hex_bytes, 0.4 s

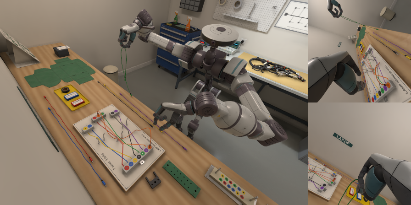R -162 367 915, -29 91 -31, -62 -42 -66, 0, tips 24 50 134, 28 64 135, 9 55 78. L 87 551 444, -48 79 -37, 73 13 -68, 10, tips 22 -36 153, 23 -80 155, 9 -54 93. Base. Camera 777, 7 67 74, 99 -11 0

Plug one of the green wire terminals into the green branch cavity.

81196557E80080B7E6FED800800800800800800800800800800800800800800800E9B800800800800800800800800800800800800
